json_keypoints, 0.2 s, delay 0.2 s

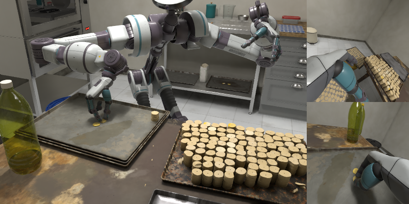R 573 -524 30, 33 4 -94, 12 -99 0, 0, tips 21 44 153, 24 71 155, 9 55 87. L 661 205 253, 28 -76 -58, -84 -48 23, 119, tips 21 13 152, 30 -130 154, 6 -130 154. Camera 1627 -749 633, -82 36 -45, 40 92 0
{"right": {"points": [533.0, -528.8, 142.8, 571.4, -514.6, 29.6, 573.8, -534.4, 29.7], "thumb": [21.3, 44.3, 152.6], "index": [24.2, 71.0, 154.7], "middle": [8.8, 54.7, 87.1]}, "left": {"points": [627.5, 296.3, 323.3, 602.1, 171.0, 269.6, 719.5, 238.1, 237.4], "thumb": [21.3, 13.5, 151.9], "index": [29.9, -129.6, 153.6], "middle": [5.8, -130.1, 154.5]}}

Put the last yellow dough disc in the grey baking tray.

{"right": {"points": [534.0, -528.3, 146.2, 572.2, -512.0, 33.0, 575.2, -536.1, 33.1], "thumb": [21.3, 40.5, 153.6], "index": [23.3, 76.0, 154.8], "middle": [8.8, 54.6, 92.8]}, "left": {"points": [627.5, 296.2, 323.3, 602.1, 170.9, 269.6, 719.6, 237.9, 237.4]}}
